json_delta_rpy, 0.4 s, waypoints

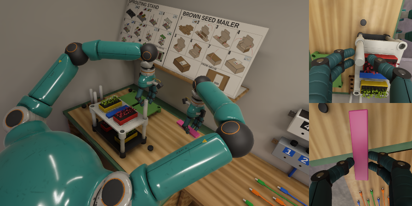R 544 -240 193, -1 0 -100, 94 -33 -1, 23, tips 0 -20 145, 12 21 147, -12 21 147. L 488 -17 279, 1 1 -100, -99 17 -1, 24, tips 0 22 145, 12 -19 146, -12 -20 147. Base. Camera -109 -415 768, 71 42 -57, 55 -83 8

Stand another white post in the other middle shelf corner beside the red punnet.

{"right": {"position": {"x": -0.2, "y": 0.0, "z": 0.3}, "grip": 0.07, "thumb": {"thumb_x": 0.0, "thumb_y": 14.6, "thumb_z": -5.7}, "index": {"index_x": 0.0, "index_y": -11.4, "index_z": -3.3}, "middle": {"middle_x": 0.0, "middle_y": -12.0, "middle_z": -4.0}}, "left": {"position": {"x": 2.1, "y": 16.1, "z": 41.5}, "rotation": {"roll": 0.0, "pitch": -0.1, "yaw": 0.0}, "grip": 0.25, "thumb": {"thumb_x": 0.0, "thumb_y": 3.5, "thumb_z": -0.1}, "index": {"index_x": 0.0, "index_y": -5.6, "index_z": -0.1}, "middle": {"middle_x": 0.0, "middle_y": -4.5, "middle_z": 0.0}}, "base": {"forward": 0.0, "left": 0.1, "turn_left": 0.0}}
